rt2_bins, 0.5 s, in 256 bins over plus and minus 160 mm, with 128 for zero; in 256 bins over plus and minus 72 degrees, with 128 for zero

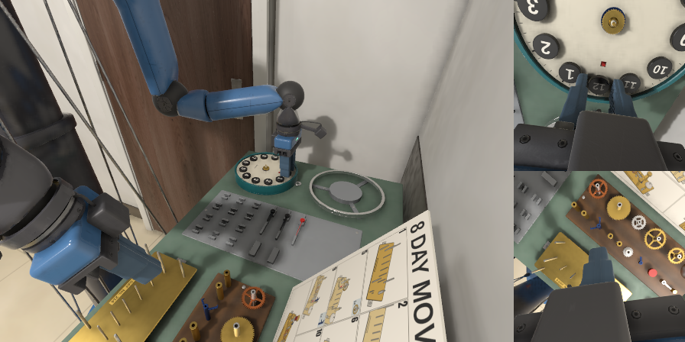R 345 -219 189, 34 31 -89, 67 -74 0, 0. L 438 276 44, 3 -1 -100, 16 99 -1, 30. Base. Camera 544 -371 477, -25 79 -56, 96 29 -2

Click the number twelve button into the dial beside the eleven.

0 128 128 128 128 128 128 255 129 128 132 129 131 128 221 128 128 128
